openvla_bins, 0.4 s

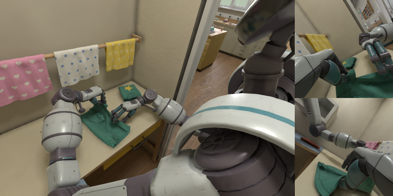R -174 139 878, -62 78 13, -55 -30 -78, 39, tips 21 29 153, 29 88 155, 6 88 155. L -279 25 908, 15 47 87, -54 78 -33, 0, tips 21 -48 154, 31 -64 155, 7 -62 154. Base. Camera 1526, 12 -78 -61

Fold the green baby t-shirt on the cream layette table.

131 129 131 128 128 128 54 128 132 128 128 123 128 128 123 128 128 128 128 128 128 128 0 128 128 128 128 128 128 128 128 128 128 128 128
